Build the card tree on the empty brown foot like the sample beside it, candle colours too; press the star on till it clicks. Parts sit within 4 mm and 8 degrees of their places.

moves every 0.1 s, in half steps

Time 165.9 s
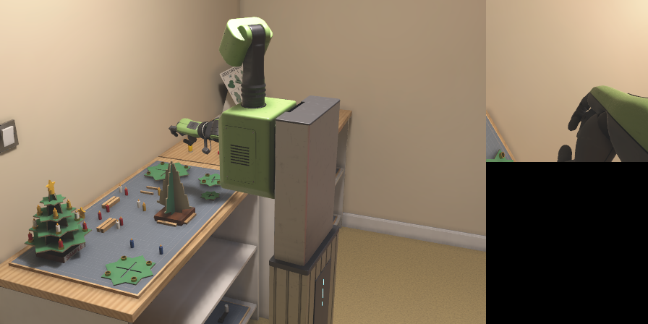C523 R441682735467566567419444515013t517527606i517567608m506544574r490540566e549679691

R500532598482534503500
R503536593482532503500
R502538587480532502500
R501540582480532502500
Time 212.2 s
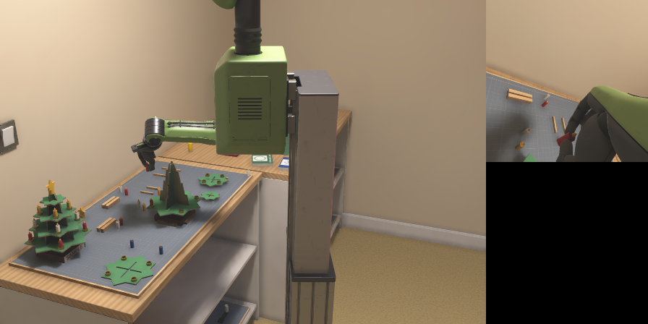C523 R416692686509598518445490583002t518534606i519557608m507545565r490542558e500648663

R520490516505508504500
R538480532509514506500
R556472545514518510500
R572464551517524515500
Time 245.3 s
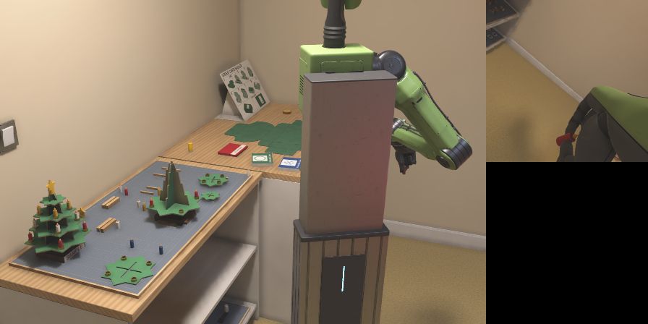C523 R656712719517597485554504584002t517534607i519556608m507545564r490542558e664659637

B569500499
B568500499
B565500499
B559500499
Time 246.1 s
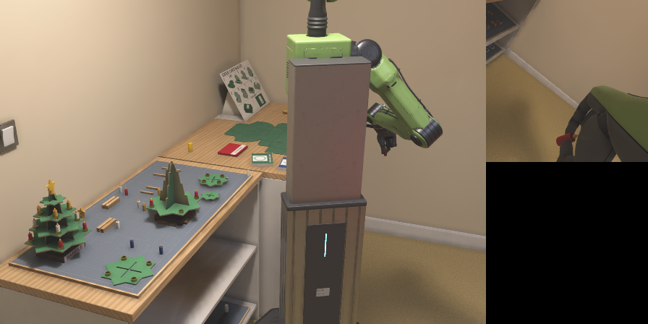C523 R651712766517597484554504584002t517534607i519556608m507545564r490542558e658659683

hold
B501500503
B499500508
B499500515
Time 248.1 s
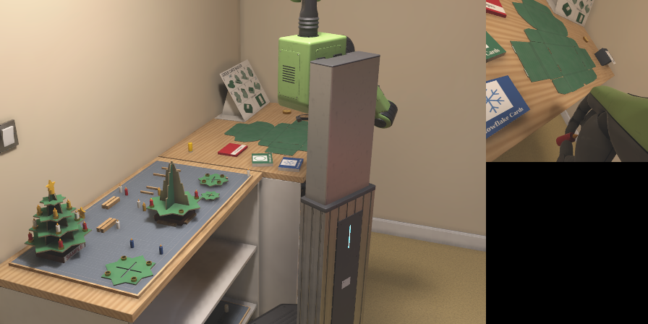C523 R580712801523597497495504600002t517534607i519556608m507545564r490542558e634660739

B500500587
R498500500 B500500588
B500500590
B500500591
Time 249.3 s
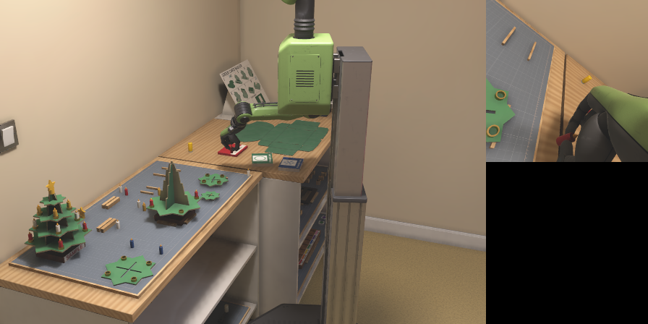C523 R486712778519597514427504568002t517534607i519556608m507545564r490542558e569660770

B500500582
B500500579
B500500576
B500500572
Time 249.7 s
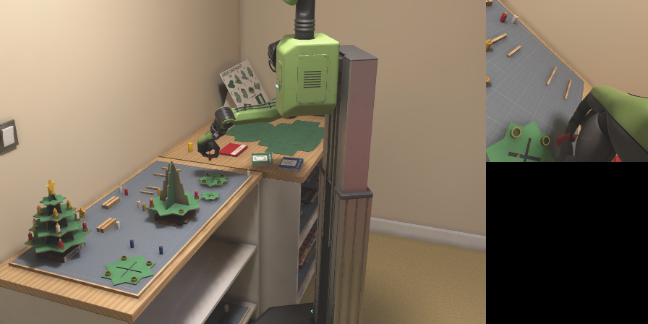C523 R465712758515597518413504550002t517534607i519556608m507545564r490542558e547660769

B500500569
B500500565
B500500560
B500500555
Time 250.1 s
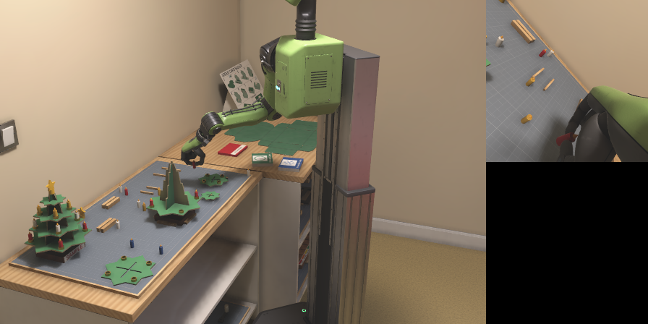C523 R451712738511597520405504532002t517534607i519556608m507545564r490542558e529660764

B500500551
R502500502 B500500547
B500500541
B500500536
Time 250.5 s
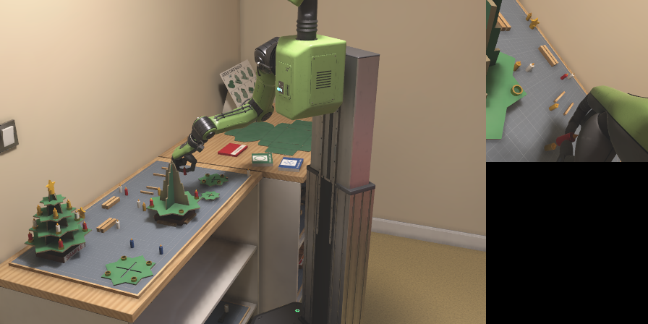C523 R443712722508597522402504519002t517534607i519556608m507545564r490542558e517659759

B500500530
B500500525
B500500519
R500500500 B500500513
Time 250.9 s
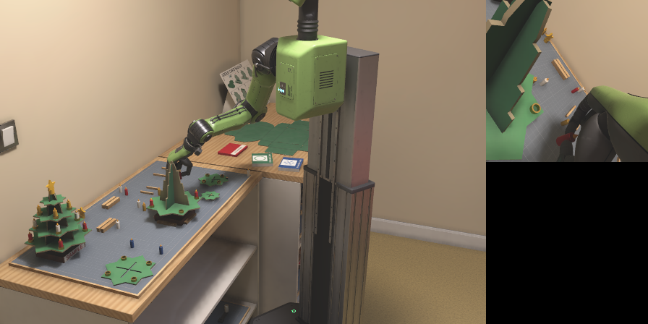C523 R440712713507597522401504512002t517534607i519556608m507545564r490542558e511659756

R500500502 B500500507
hold
hold
hold
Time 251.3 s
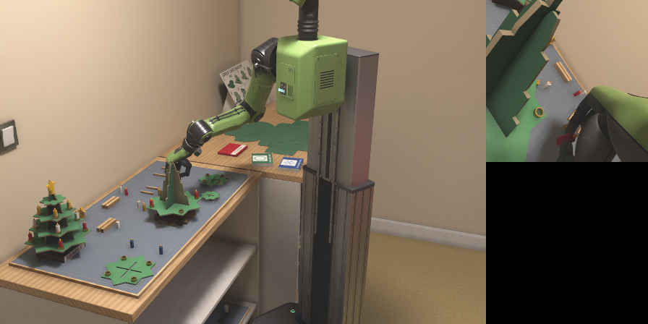C523 R440712712506597522401504510002t517534607i519556608m507545564r490542558e510659755

R494500496500496500500
R488502490500492502500
R477506481500484502500
R467508475500478504500
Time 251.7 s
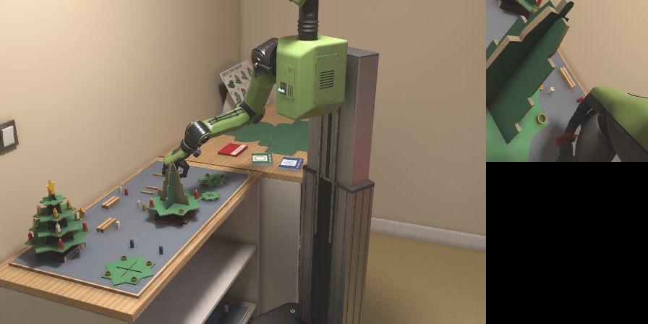C523 R436713709503597523400503503002t517534607i519556608m507545564r490542558e509660754

R459506469502472506500
R457506465502470506500
R461506467502474506500
R469502475502480506500
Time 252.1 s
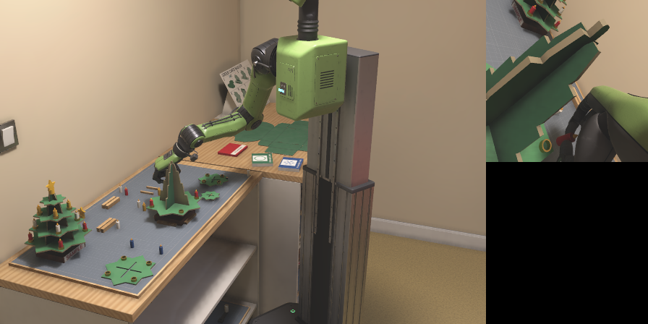C523 R428715703495597524401499484002t517534607i519556608m507545564r490542558e508664748

R479500483500486506500
R486500490500490504500
R494500494
hold
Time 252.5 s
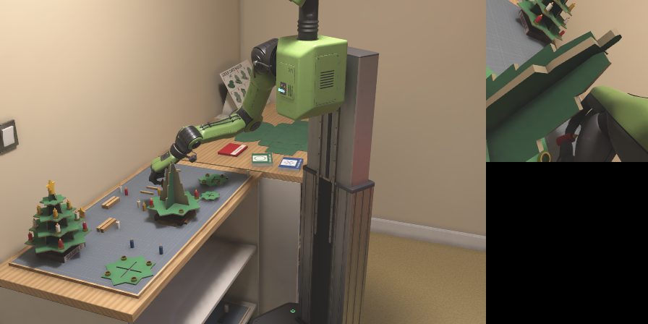C523 R425715701491597524403497478002t517534607i519556608m507545564r490542558e507665746

hold
hold
R502512502500492502500
R502524502500486504500
R502526502500488502500
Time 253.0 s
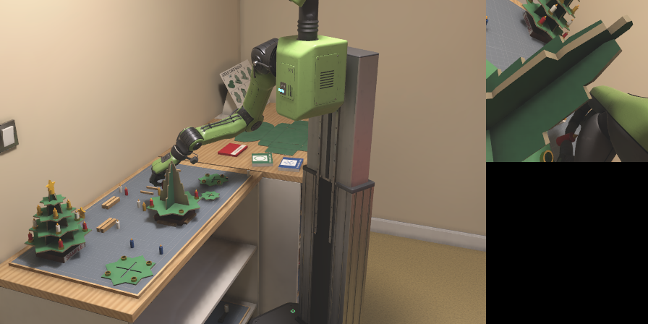C523 R425717701489597524404495473002t517534607i519556608m507545564r490542558e508665747

R502520500500494500500
R500520500500496500500
R500522500500496500500
hold
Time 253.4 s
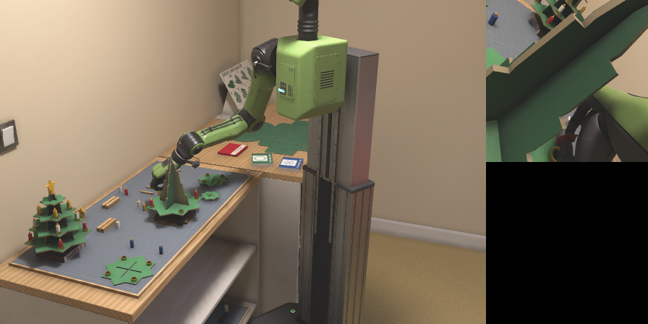C523 R425721701488597523405495469002t517534607i519556608m507545564r490542558e509666746

R502504500500498500500
hold
R500500500
Ri501496498
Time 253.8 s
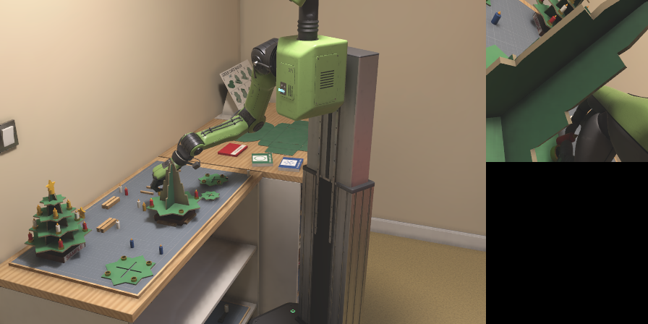C523 R425722701488597523405495468002t517534607i519556608m507545564r490542558e510666746

Rt500501500i500499500
Rt500499500i500501500
Rt500498500i500502500
Rt500496501i500503499
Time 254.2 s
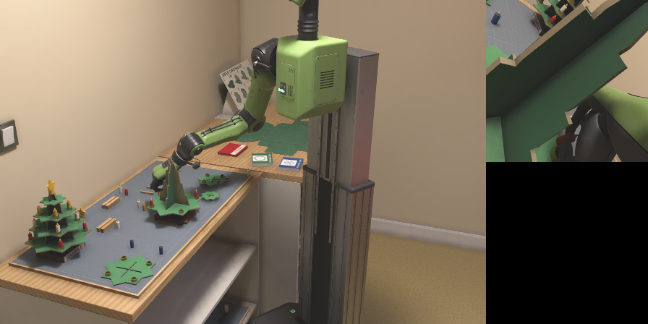C523 R425722701488597523405495468004t517533607i518558608m507545564r490542558e510666746

Rt500495500i499504499
Rt500494501i499508500m500499505r500499504
Rt500498499m500499507r500499505
Rm500499507r500499506
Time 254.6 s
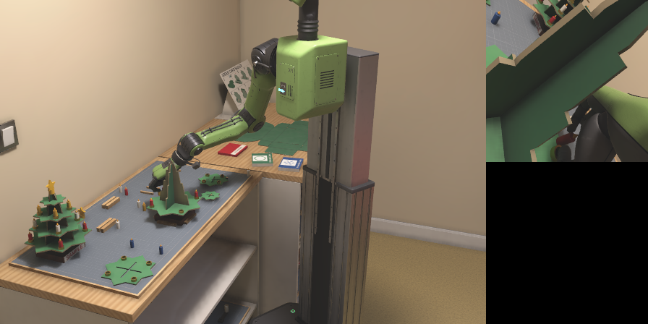C523 R425722701488597523405495468013t517527607i518565608m507544568r490541561e510666746

Rm499500505r500499505
R500498498m499500504
R500490498
R500476500502502502500
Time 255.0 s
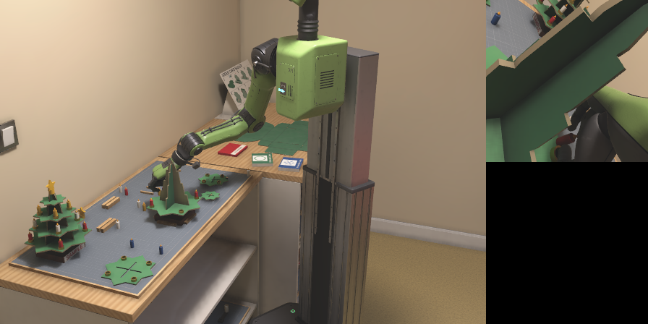C523 R425721701487597523405495469012t517528606i518566608m506543574r490540565e509666746

R496456510504504504500
R489438518504508506500
R481422527506514508500
R475414535508518510500
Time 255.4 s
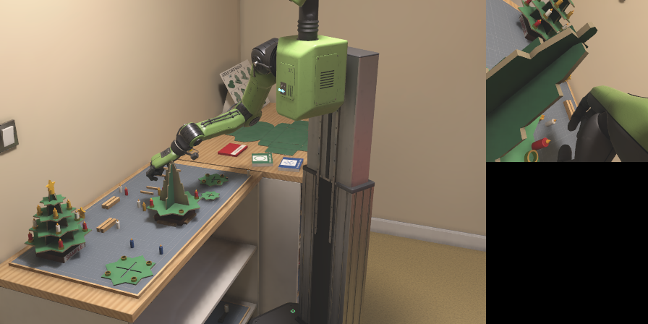C523 R424712703485596526404493472012t517528606i518567608m506543574r490540566e505660752

R455428543508520512500
R434454548506522510500
R418490549504522508500
R410516547502520504500
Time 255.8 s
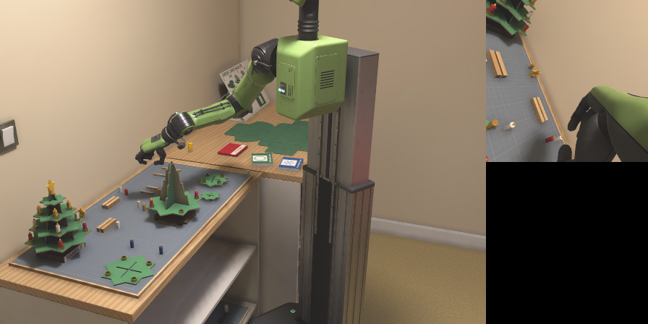C523 R411700714483593533402486488012t517528606i518567608m506543574r490540566e495654755

R410536547500518500500
R414546547500518498500
R418556547498518496500
R423562544496516494500
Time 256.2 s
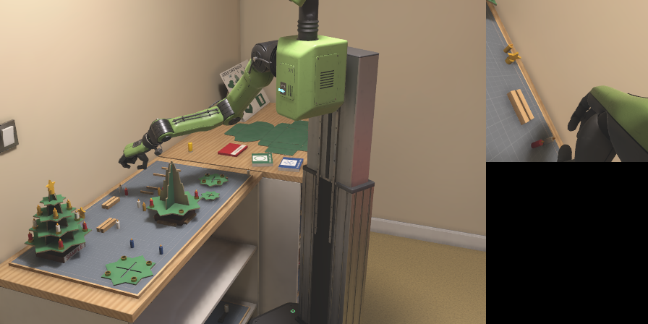C523 R393709723489593534401488501012t517528606i518567608m506543574r490540566e487659744

R433568536494516492500
R443570528492514490500
R457566517492512490500
R472556505492508492500
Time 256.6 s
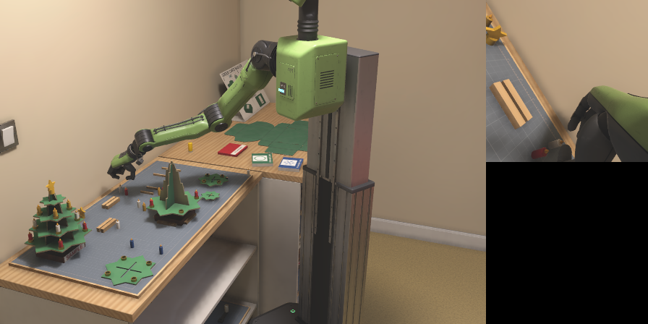C523 R382723729499595530401495513012t517528606i518567608m506543574r490540566e476659729

R486540498494504494500
R494524496496502496500
R500510498
hold
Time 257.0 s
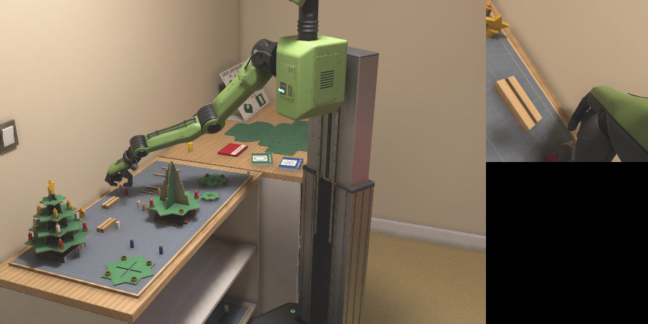C523 R380729728503596527401499515012t517528606i518567608m506543574r490540566e471658723

hold
hold
R508500504500502500500
R518500507500506500500
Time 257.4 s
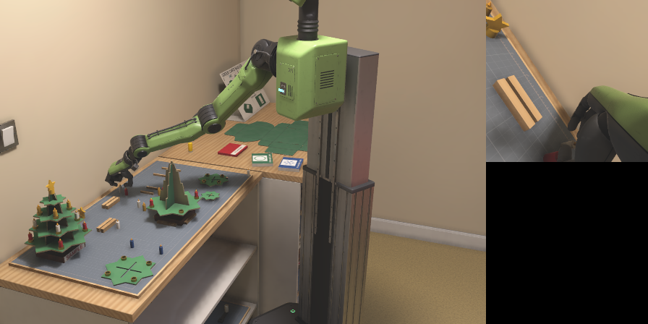C523 R380729729503596527401499515012t517528606i518567608m506543574r490540566e472659724

R522500509500506500500
R518498509500504500500
hold
R504500500
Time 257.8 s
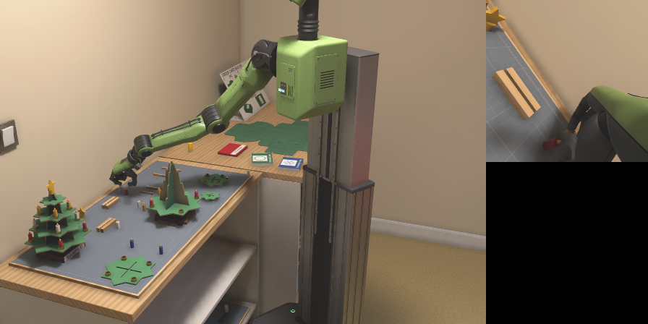C523 R384729730504596527402499519012t517528606i518567608m506543574r490540566e475660727

hold
hold
R500508500
R500516500498498500500
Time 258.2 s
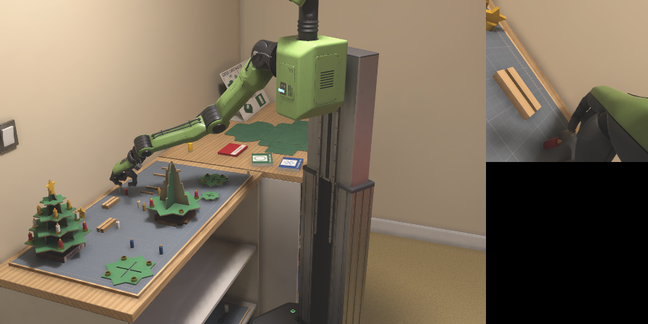C523 R384729730504596527402499518012t517528606i518567608m506543574r490540566e475660727

R500526500
R500532500498496498500
R500528500
R500518500498498500500
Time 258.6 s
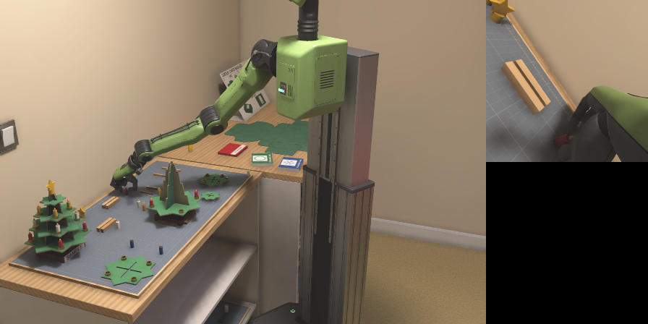C523 R384735730505596526401500516012t517528606i518567608m506543574r490540566e473660724

R500508500
hold
hold
Rt500504500i500495500
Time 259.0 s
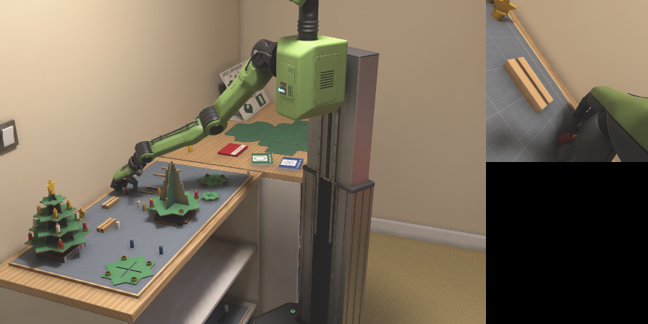C523 R384736730504597525401500516012t517528606i518567608m506543574r490540566e473660723

Rt500505500
Ri500495500
Ri501494500
Ri501494500
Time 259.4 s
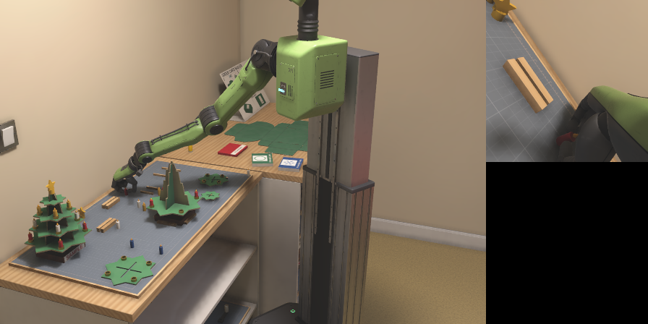C523 R384736730504597525401500516004t517533606i518560609m506543574r490540566e473660723

Rt500501500i501494500
Rt500502500i500494499
Rt500500499i500498499
Rt501502498i501497497m500500498r500500499
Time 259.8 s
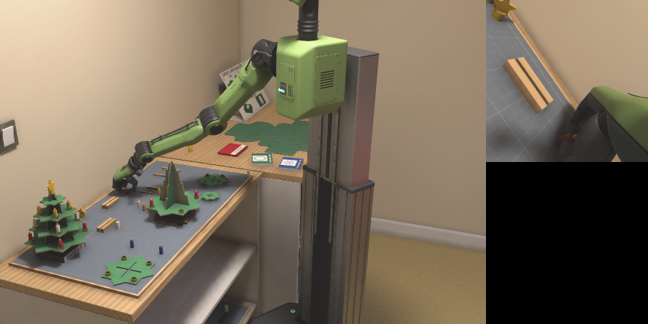C523 R384736730504597525401500516003t517532607i518557609m506543574r490540566e473660723

Rt501503498m500500497r500500497
Rt501504498i501496498
Rm500500497r500500497
Rt500503499m500500497r500500497
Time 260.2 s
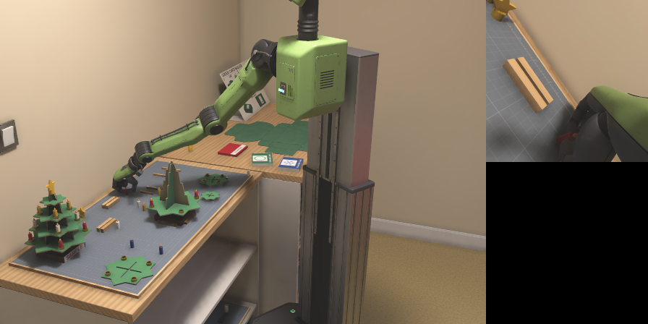C523 R384736730504597525401500516001t518534606i519557608m506544570r490540562e473660723

Rm500500497
Rm500500497r500500497
R500498498
R500490498502500500500m500500497r500501498
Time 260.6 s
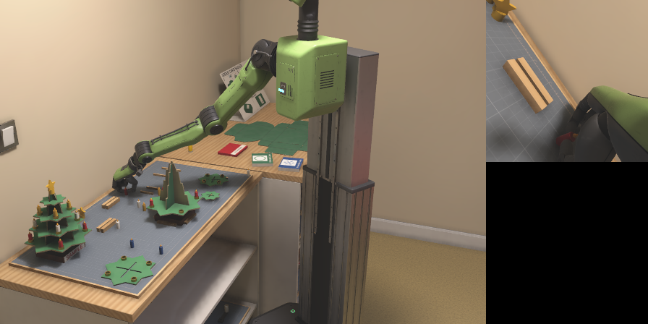C523 R384736730504597525401500516001t518534606i519557608m506544567r490540559e473660723

R500478494
R501468472502492502500
R504464444502484500500m500501499r500501499
R507466416502478500500
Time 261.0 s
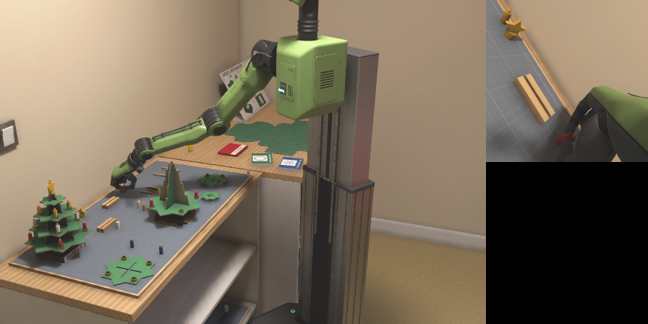C523 R384730723502596527400499509001t518534606i519557608m506544565r490542558e476661725

R507466400502474498500
R511466394502470500500
R515462394502470500500
R521458399500470502500
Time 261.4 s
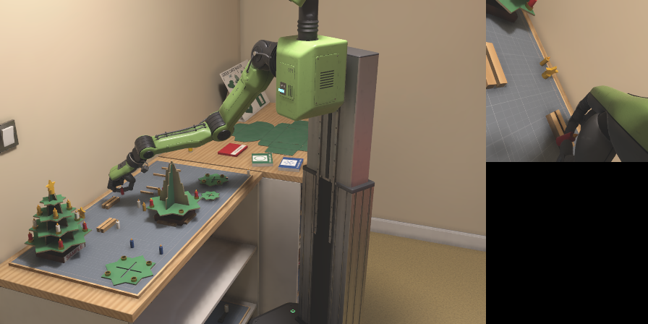C523 R386722702496596528401499488001t518534606i519557608m506544564r490542557e479665721

R525454399500470502500
R529450403502470502500
R533448405502470504500
R539446409500470504500
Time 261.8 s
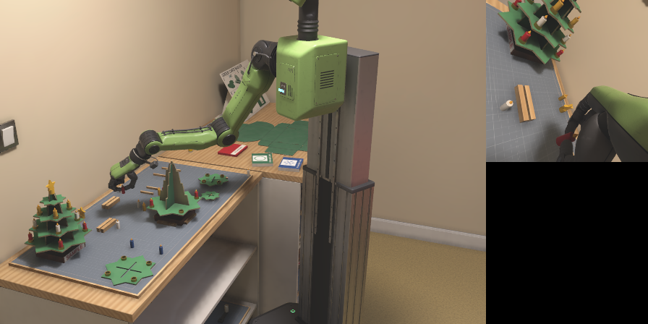C523 R392711682487595527406497467001t518534606i519557608m506544564r490542557e483669716

R549448415500470504500
R562454422500470504500
R578468430500470504500
R592486443500472502500
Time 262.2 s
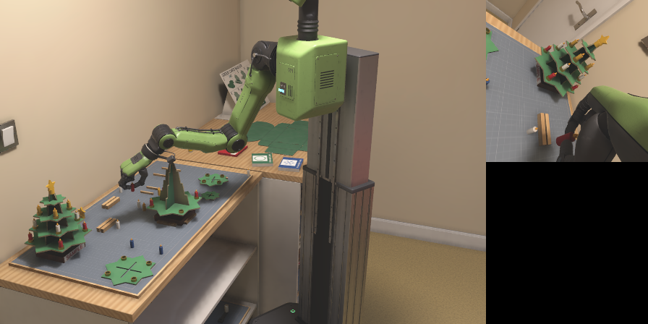C523 R405703667478595524415494448001t518534606i519557608m506544564r490542557e491673712

R601506455498474500500
R605522471496480498500
R603534485496484496500
R598540495496488492500
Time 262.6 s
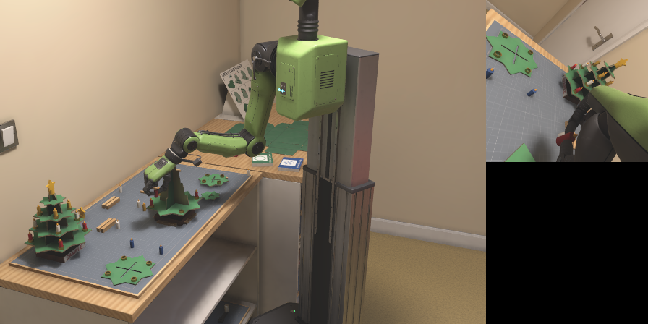C523 R426707662477595519423494436001t518534606i519557608m506544564r490542557e508678714

R594540499496492492500
R580532502496494494500
R564526504498496494500
R544516503498496496500
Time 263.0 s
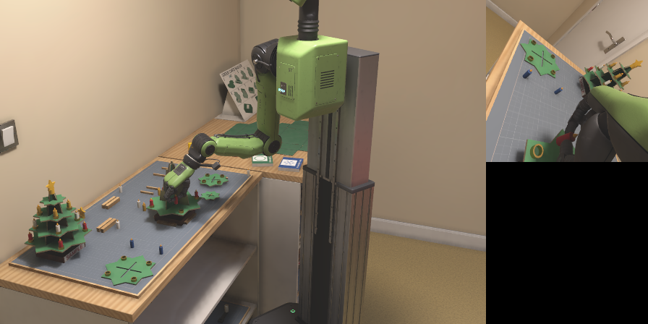C523 R442713663480597516426496433001t518534606i519557608m506544564r490542557e523679717

R528510501
R512504500500500498500
R504502500
hold
hold
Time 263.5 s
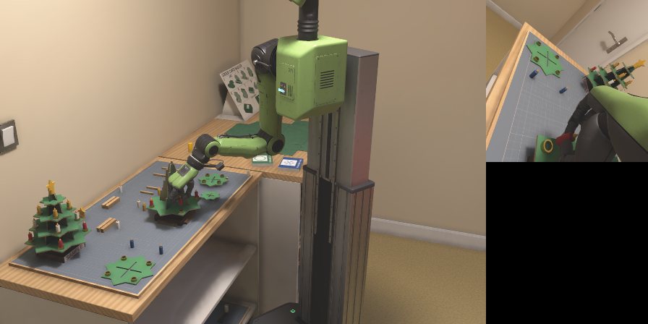C523 R444714663481597516426497433001t518534606i519557608m506544564r490542557e526679718

R502514500498498502500
R502526500498496504500
R502528500
R500520500500498502500
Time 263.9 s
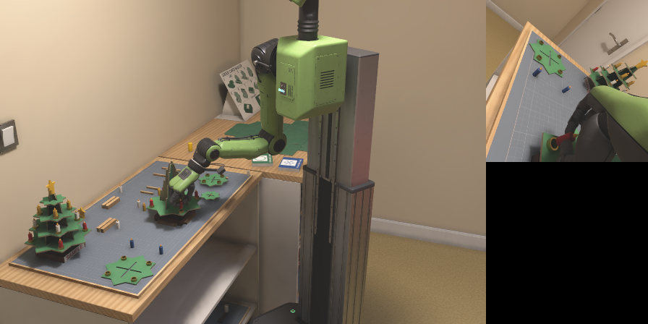C523 R444718663479597515427495432001t518534606i519557608m506544564r490542557e528679719

R500520500
R500520500
R500514500
hold
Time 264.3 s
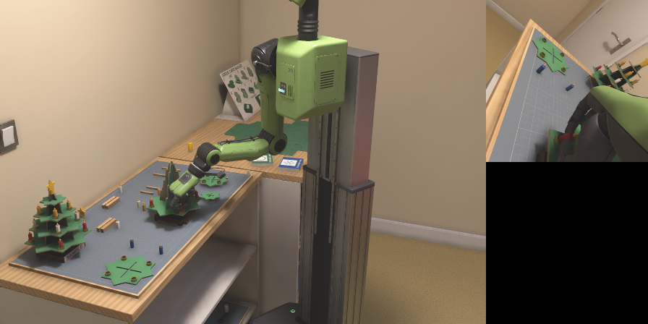C523 R444722663479597515427495431001t518534606i519557608m506544564r490542557e529679719

hold
hold
Rt500501499i500498499
Rt500500499i500499500
Rt500498500i500501500
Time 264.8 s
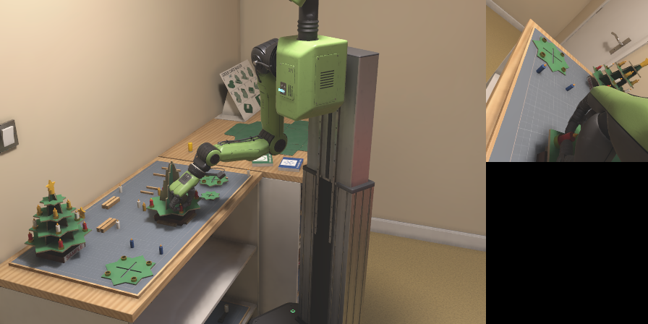C523 R444722663479597515427495431002t518534606i519557609m506544564r490542557e529679719

Rt500497501i500503500
Rt500495501i500504499
Rt500493501i499509499m500499502r500499502
Rt500496500i499507500m500499505r500499505
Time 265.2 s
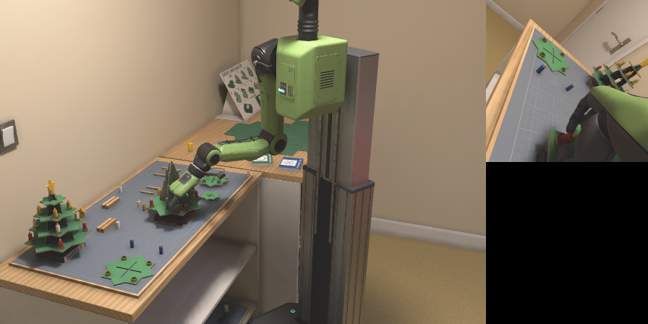C523 R444722663479597515427495431009t518529607i519562608m506544565r490542558e529679719

Rt500499500m500500506r500498506
Rm500500506r500499505
Rm500500505r500499504
R502494500
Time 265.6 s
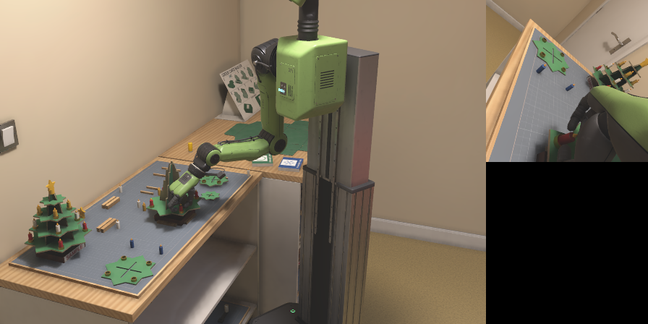C523 R444722663479597515427495431012t518528607i518566608m506543573r490540565e529679719

R500486500m500500502
R498466500t500499500
R496444500
R476450495498508500500
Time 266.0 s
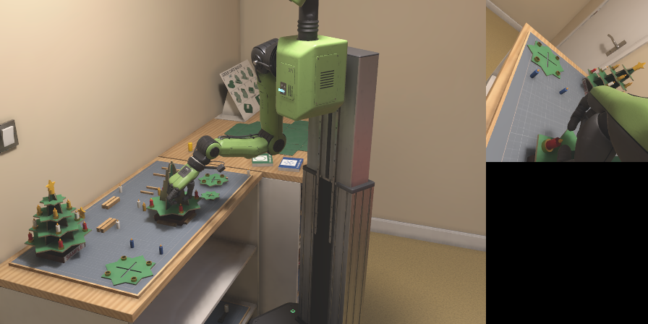C523 R444715663479597515427494432013t518527607i518567608m506543574r490540566e527679719

R442480484492516498500
R413510473488524494500
R401526469486528492500
R401526471484528492500
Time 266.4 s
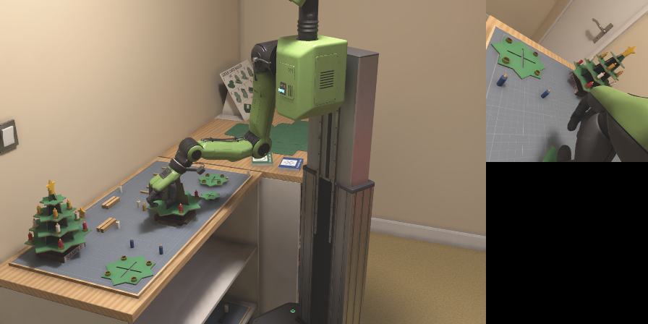C523 R427716658486598510416493446013t518527607i518567608m506544574r490540566e514679712

R407522475484526494500
R417514479486524496500
R432510484488520496500
R450504490490516498500
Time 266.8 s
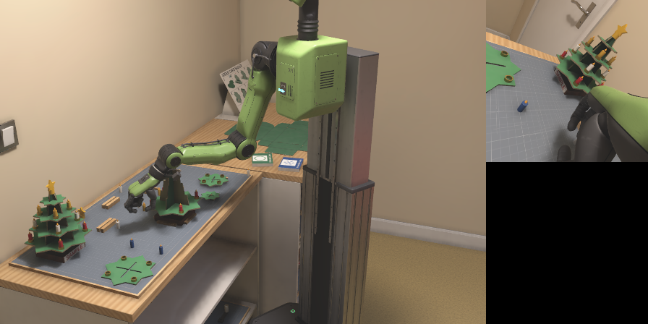C523 R411719653491600503408492461013t518527607i518567608m506544574r490540566e499677704

R466502495494510498500
R482500497
R494500500498502500500
R500500500
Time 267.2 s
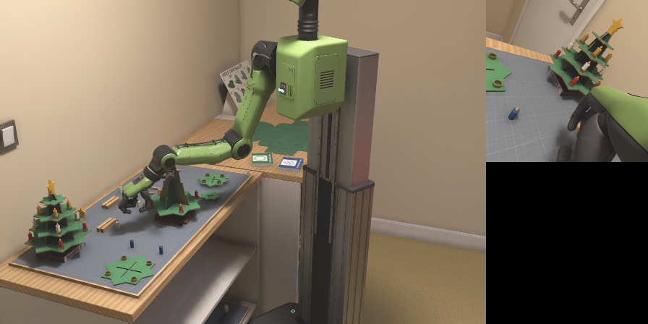C523 R408719652491600501407492465013t518527607i518567608m506544574r490540566e496676702

hold
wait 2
B500500502
B500500509
B500500524
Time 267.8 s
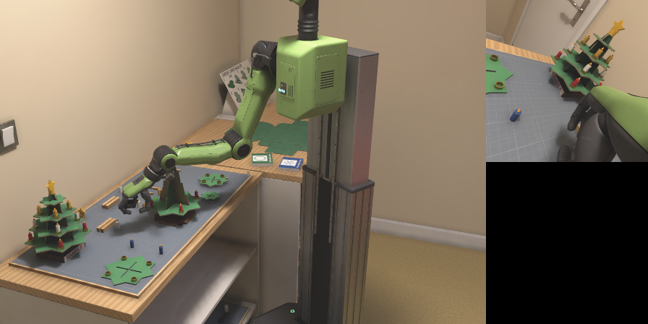C523 R408719651491600501407492464013t518527607i518567608m506544574r490540566e495676701

B500500542
R500500496 B500500557
B500500567
B500500571
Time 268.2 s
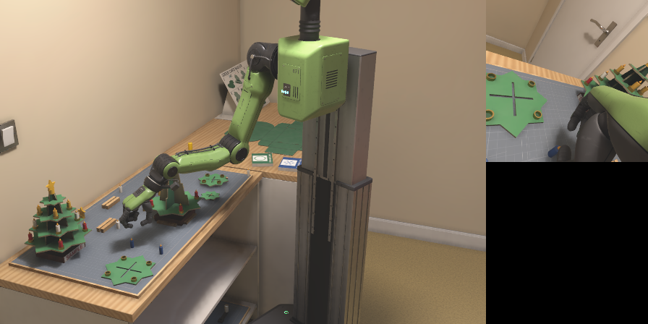C523 R414719624491600499415492449013t518527607i518567608m506544574r490540566e492676691

B500500571
B500500566
B500500556
B500500542
